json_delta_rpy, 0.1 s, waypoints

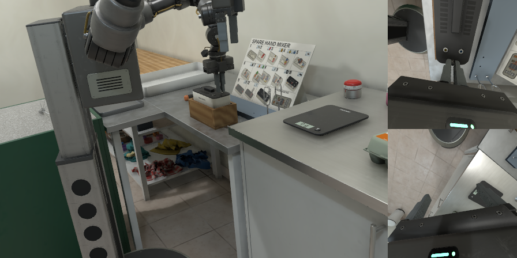R 380 -259 399, 0 0 -100, 46 89 0, 110. L 434 173 154, 0 1 -100, 98 18 0, 8. Base. Camera 132 -1268 568, 11 93 -36, 98 -17 -12

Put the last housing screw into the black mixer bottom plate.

{"right": {"position": {"x": 0.2, "y": 0.3, "z": 0.3}}, "left": {"position": {"x": -0.3, "y": 0.0, "z": 0.1}, "grip": 0.00}, "base": {"forward": -0.5, "left": 0.0, "turn_left": -0.1}}
